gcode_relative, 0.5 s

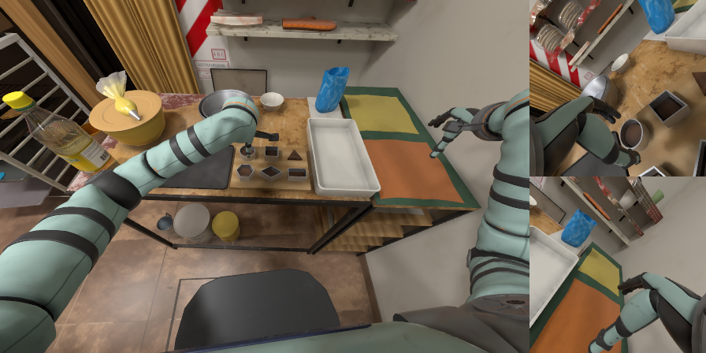R 420 -467 193, 15 -8 -99, 87 -46 17, 81, tips 13 -10 103, 18 89 104, 3 90 105. L 542 -5 85, 1 0 -100, -100 1 -1, 58, tips 13 -4 104, 18 -75 105, 4 -75 105. Base. Camera 145 -10 497, 55 -7 -83, -11 -99 1

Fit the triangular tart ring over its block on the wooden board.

T2 G91 G1 X-8.9 Y116.2 Z0.5 A-0.1 B0.5 C11.2 S58.5
